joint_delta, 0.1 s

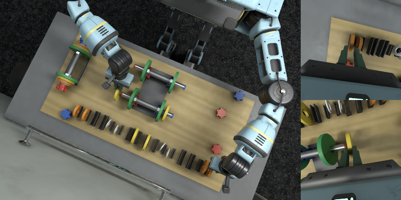R joints 143 38 -112 109 -96 70 72, 563 -176 121, 37 0 -93, 0 -100 0, 12. L joints 125 34 -95 49 91 -76 14, 724 368 105, 27 -1 -96, -1 -100 1, 19. Torso joints 361. Base. Camera 664 36 1160, -10 -5 -99, -40 92 -1

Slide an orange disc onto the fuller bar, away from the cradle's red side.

R501500501502499501501488 L500501499502498502502500 B500500500
